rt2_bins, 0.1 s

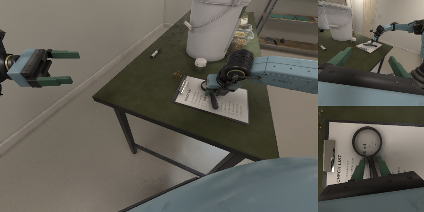R 408 -411 21, 37 -17 -91, -43 -90 -1, 38. L 506 96 212, -16 -98 -10, -98 17 -10, 110. Camera 94 -28 418, 62 -24 -75, -36 -93 0

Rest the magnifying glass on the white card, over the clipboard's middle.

0 128 128 129 128 128 128 164 128 128 128 128 128 128 0
